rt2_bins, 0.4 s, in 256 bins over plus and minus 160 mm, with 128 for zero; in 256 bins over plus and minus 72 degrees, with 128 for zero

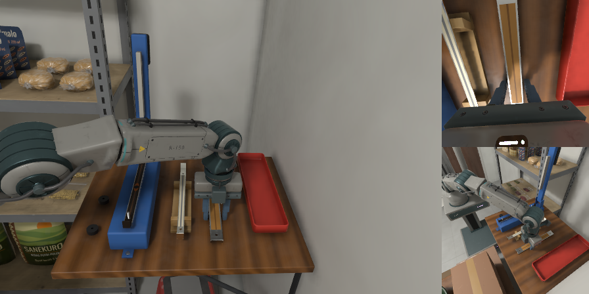R 715 262 16, -1 0 -100, 100 -2 -1, 38. Base. Camera 636 -307 575, 12 84 -53, 99 -10 7

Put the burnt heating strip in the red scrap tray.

0 128 128 133 128 128 128 152 128 128 128
